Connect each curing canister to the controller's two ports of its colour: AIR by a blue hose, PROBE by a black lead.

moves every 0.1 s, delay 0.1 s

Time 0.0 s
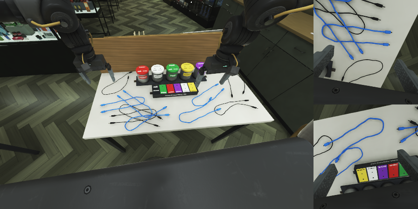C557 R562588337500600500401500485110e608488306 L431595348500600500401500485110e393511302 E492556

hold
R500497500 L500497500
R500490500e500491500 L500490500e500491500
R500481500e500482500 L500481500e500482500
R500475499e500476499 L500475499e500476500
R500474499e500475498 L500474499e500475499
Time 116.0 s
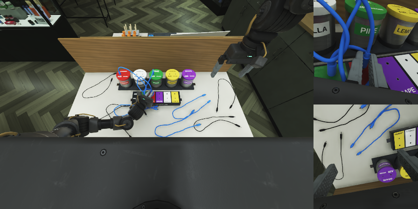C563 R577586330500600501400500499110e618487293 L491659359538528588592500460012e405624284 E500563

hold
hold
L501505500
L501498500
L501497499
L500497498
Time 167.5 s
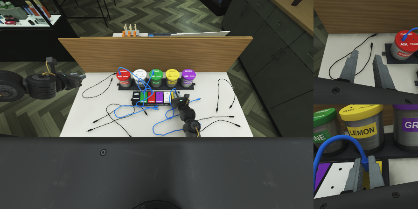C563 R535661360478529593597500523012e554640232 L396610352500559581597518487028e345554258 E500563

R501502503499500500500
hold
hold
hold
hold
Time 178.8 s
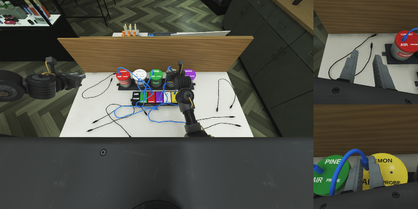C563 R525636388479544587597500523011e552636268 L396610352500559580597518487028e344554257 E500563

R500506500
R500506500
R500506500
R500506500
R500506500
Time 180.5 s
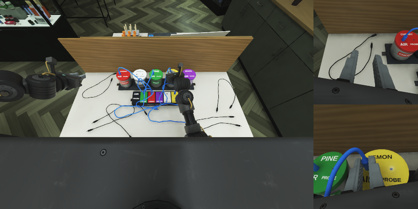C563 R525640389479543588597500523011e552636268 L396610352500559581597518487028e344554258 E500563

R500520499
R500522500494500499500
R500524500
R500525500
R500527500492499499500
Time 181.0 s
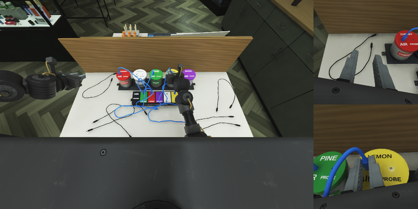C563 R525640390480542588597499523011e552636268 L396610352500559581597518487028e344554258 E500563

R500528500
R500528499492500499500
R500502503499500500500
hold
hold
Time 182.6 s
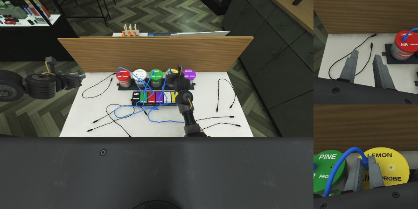C563 R525641388479544587597500523011e551636266 L396610351500559580597518487028e344554257 E500563

hold
R500500501500500500516
hold
hold
hold
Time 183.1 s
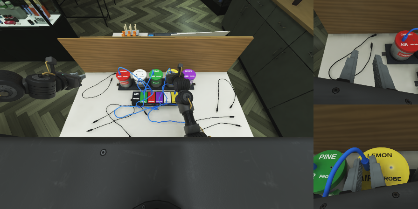C563 R525641389479544587597500523027e551636267 L396610352500559580597518487028e344554257 E500563

hold
hold
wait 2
R502495494501500500500
R505489486
R509485475503497495500e504507479
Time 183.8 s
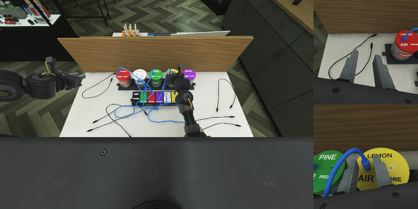C563 R525640387479544588597499523027e551637264 L396610351500559580597518487028e344554257 E500563

R514482467505492490500e508508472
R518484465507487482500e515508471
R522486467509483476500e526507475
R523488472510481473500
R524489475511481471500
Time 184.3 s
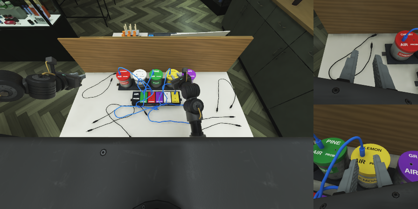C563 R534632372474540588587470540027e562641252 L396610352500559581597518487028e344554257 E500563

R525489477511481471500
R525489477511481470500
R526488479510482470500
R527488479510482469500
R528488480509482470500
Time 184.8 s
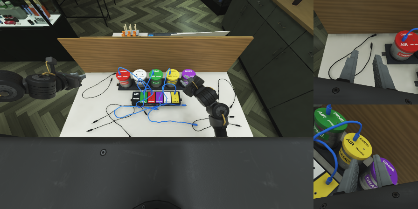C563 R546626360467539586544426551027e594637251 L396610352500559580597518487028e344554257 E500563

R529488481508482470500e576468508
R530487481508483470500e575460510
R531486481507483470500e569455509
R532486482506483470500 L500500500
R533485482505482469500
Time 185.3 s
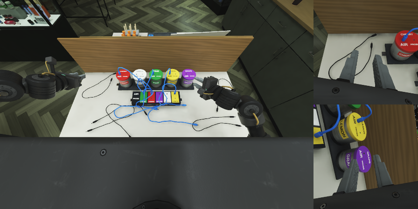C563 R561619350464546581484411543027e628617254 L396610352500559580597518487028e344554257 E500563

R534486482504482470500
R536486482502482470500
R538487482501481471500
R538487483499480472500
R539488483497479473500
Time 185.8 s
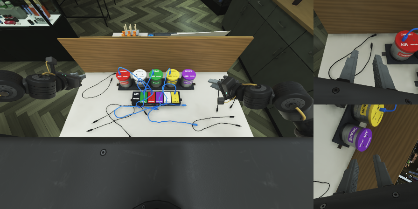C563 R579612341467560573430433524027e651587255 L396610352500559580597518487028e344554257 E500563

R540488484496479474500
R542490484494477475500
R542493485492477477500
R540497487492478481500
R536500489492480485500e506466494
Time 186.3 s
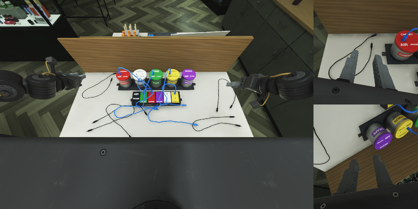C563 R600607333472579554405471494027e660561252 L396610352500559581597518487028e344554257 E500563

R525502493495486491500
R515502497498492495500
R507502498
hold
R500500500500500500500
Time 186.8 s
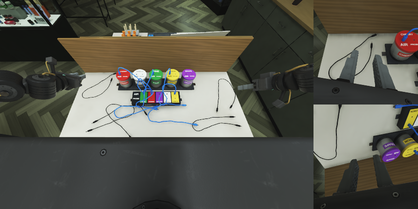C563 R610608330474586544404482478027e661553249 L396610352500559580597518487028e344554257 E500563

hold
hold
hold
hold
L502502502500500499500
L506504505499499497500
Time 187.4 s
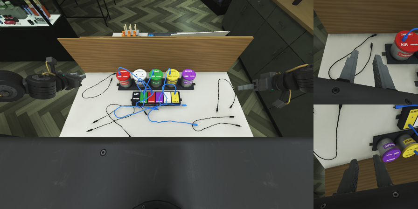C563 R609608330474586544404482478027e661553250 L396610352500559580597518487028e344554257 E500563

L511507509498498494500
L515510513497498491500
L520513516496498489500
L526516518495497487500
L531518520494496486500
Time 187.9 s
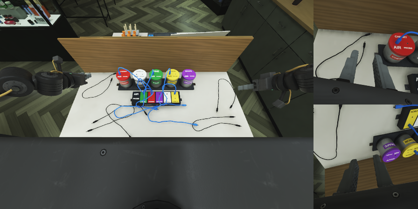C563 R609608330474586544404482478027e661553249 L403615358506563578599504489028e348559268 E500563

L537520522493495484500
L543521524491494482500
L549522523489493481500e527514546
L555522522488492481500e533515548
L561523520487491481500e539515549
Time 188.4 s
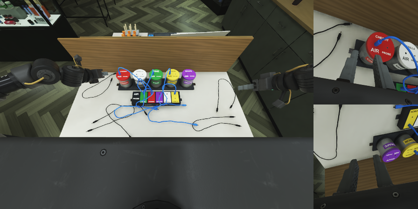C563 R609608330474586544404482478027e661553249 L424626369518570569596473502028e360567290 E500563

L566522517485490481500e544516548
L570521513483489481500e548514546
L573519508482488482500e553511544
L577518503480487483500e559510542
L578515498479486485500e563509538
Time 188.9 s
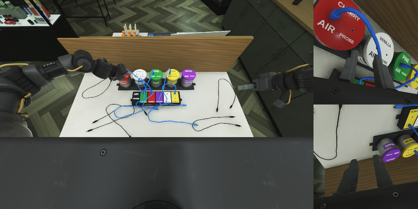C563 R609608330474586544404482478027e661554249 L459637377532579552580448531028e385574313 E500563

L580513493479486486500e566507533
L579510488479485488500e567504528
L578508481478485490500e568502523
L580505475478485492500e570501518
R503500499 L591501467479487491500e574500514
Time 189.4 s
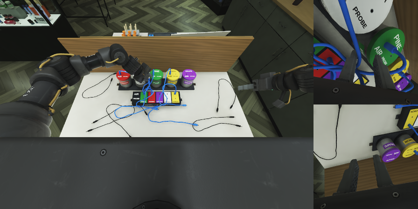C563 R610608330474586544404482478027e663553249 L494644373535588531555453569029e417575326 E500563

R508503498 L507498498500500501500 B500500500
hold
hold
R503501499
hold
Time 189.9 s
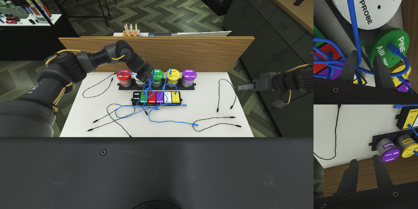C563 R609608330474586544404482478027e661553249 L491644374531590531555457571028e414574326 E500563

R502500499
hold
L512499496
R504502500 L505499497
L498497498
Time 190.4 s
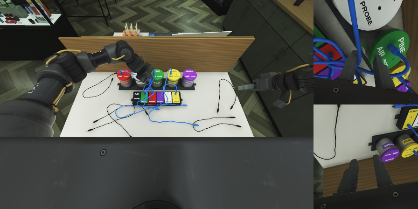C563 R610608330474586544404482478027e662553249 L491644374532590531555456571028e414574326 E500563

L491495498
L485492498
L480489498
R499500500 L476484497
L475480495
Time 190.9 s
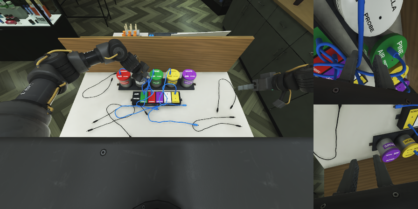C563 R609608330473586544404482478027e661554250 L483640373534589530555455571028e404572324 E500563

R498499501 L477476494
L480474493
L485471492
R501500499 L490468493
R501500499 L494473495
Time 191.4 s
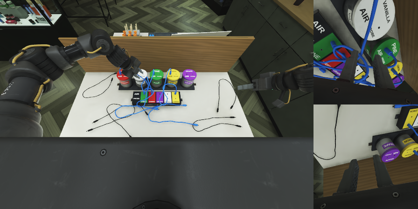C563 R609608331473586544404482478027e661555250 L474627369534589531555455570028e395564322 E500563

L497487498
hold
R500500500 L500500501
hold
hold
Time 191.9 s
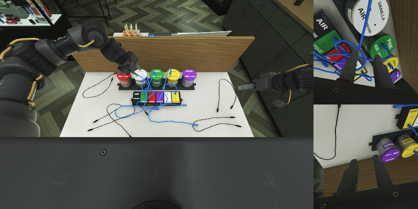C563 R609608330474586544404482478027e661553249 L472622369534589530555455570028e395561322 E500563

R494502500 L499493496
R488504500500498499500e497520511 L495484493e493482499
R481509500500496496500e494528521 L487473488501501500500e482471494
R478511500500494493500e491528529 L478466483501502499500e473471488
R478510501500493492500e489523534 L467465479502504498500e461480476
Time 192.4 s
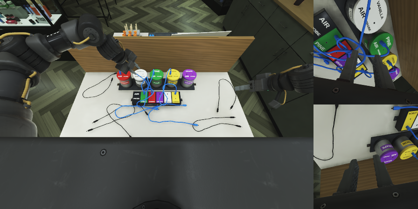C563 R604611330475587543404485475027e658563257 L469614365534589531555454569028e388553319 E500563

R481509501499492491500e491507533 L457468478504507496500e452487465
R485508501498493491500e493492530 L449475479505508496500
R487507500498494491500e494484528 L445482481506508497500
R488507500498494490500e493479531 L443490483506506499500
R489509500497493490500e490479533 L443497485505505501500
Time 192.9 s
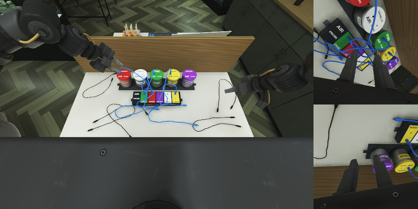C563 R596615331483591539407499463027e655561272 L446601355542584534560446559028e363549298 E500563

R488510501496493489500e489476537 L441503488505503503500
R488510501496492489500e483475539 L441509491505501505500
R486512500495491486500e476472548 L441515492504498506500
R483514500494489484500e464468557 L441518494503497508500
R481518501492486481500e450467565 L446521496502496508500
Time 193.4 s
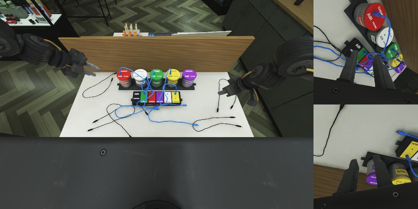C563 R589621331498595532415515450027e644547295 L416604349536584540565446553028e349550275 E500563

R479521501491484478500e436470569 L454521500502496508500
R476525502489482476500e419475570 L468517501501497506500
R474528502487480476500e407481563 L480511501
R472531502485479477500e402490552 L491506500500500502500
R471533502484479480500e400497539
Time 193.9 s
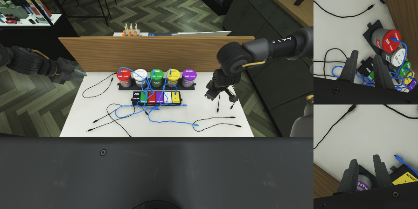C563 R577633332528594518444531423027e603536326 L398612349526586543568452555028e347551267 E500563

R469536504483478484500e413509526
R467538506483478489500e432524515
R464542506483477497500e456533508
R462540507485478504500e476535503
R465537507487478507500
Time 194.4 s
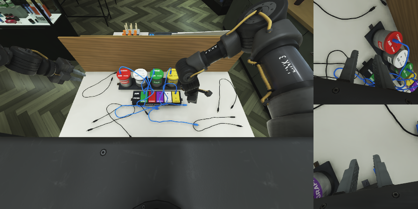C563 R561652335542591506484514402027e572547334 L398612349526586543569452555028e347550268 E500563

R470534505490480507500
R481524505494486505500
R490517503497492502500
R497509501
R500503500
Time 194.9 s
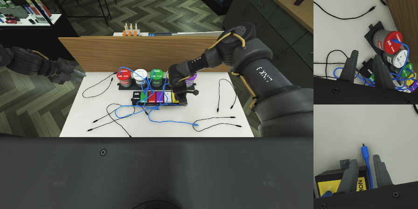C563 R550665337534594503509500400027e567556334 L398612349526586543569452555028e347551268 E500563

hold
hold
hold
R500501500500500501500
R501503500500499502500
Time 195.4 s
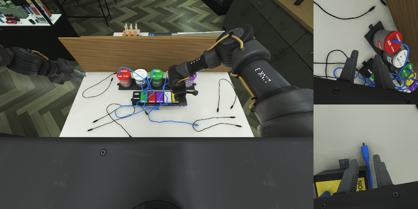C563 R549665337534594503509500400027e568556334 L398612349526586543569452555028e347551268 E500563

R502505500500499502500
R503506500500499502500e509506499
R502506500500500502500e512509498
R502506500500500502500
R502506500
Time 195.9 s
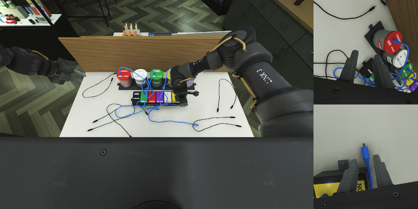C563 R550668337530595503510500401027e572560333 L398613349526586543569452555028e347551268 E500563

R502506500500499501500
R502506500
R502506500500500501500
R502505500e508508498
R502505500
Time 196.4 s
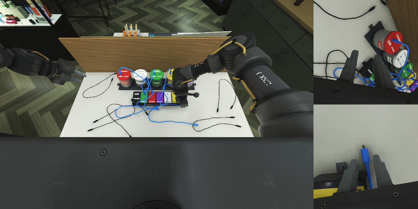C563 R551672338529596504511500401027e574563332 L398613349526586543569452555028e347551268 E500563

R503506500
R502505500e505508498
R501503500e506508498
Re503504499
hold
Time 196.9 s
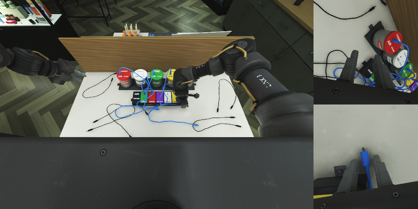C563 R552673338529596503511500401027e576566332 L398613349526586543569452555028e347551268 E500563

hold
hold
R500500500500500500472
hold
hold
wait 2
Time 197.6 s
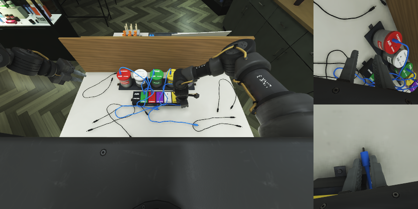C563 R552674338529596503511500401012e576566332 L398613349526586543569452555028e347551268 E500563

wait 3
R500492500
R500482500500500501500
R500469499502503502500
R498462499504507505500
R491463501508510514500
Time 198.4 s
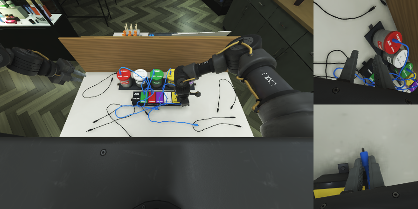C563 R552665337527596505508503400011e581558332 L398613349526586543569452555028e347551268 E500563

R485472504510511522500
R479480506511513528500
R475486508510514531500
R473490509509516531500e553515476
R470492511507518530500
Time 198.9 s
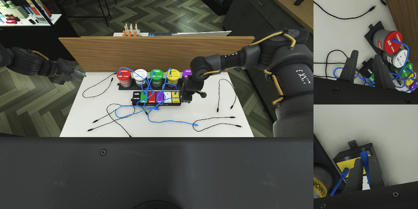C563 R542653340488597519482517403011e607557325 L398613349526586543569452555028e347551268 E500563

R468493511506519529500
R467495512506520528500
R466497513506522527500
R464498514507523526500e506543482
R463501516508522523500
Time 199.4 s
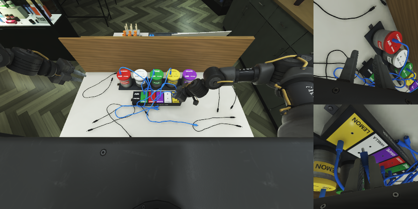C563 R526650346455580539443508418011e618574315 L398613349526586543569452555028e347551268 E500563

R462504518508520520500
R465510520508516514500
R469514520507511509500
R477513518505506505500e475524500
R486510512503503502500e482511503
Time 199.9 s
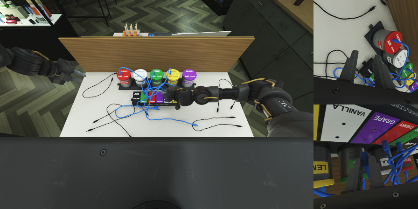C563 R509653355450561561422498438011e608593311 L398613349526586543569452555028e347551268 E500563

R493507506
hold
hold
hold
hold
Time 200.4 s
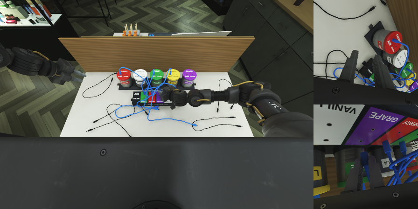C563 R506656358450559563421499439011e605595312 L398613349526586543569452555028e347551268 E500563

R500501501
R500502501
R500503501
R499503501
R500504501
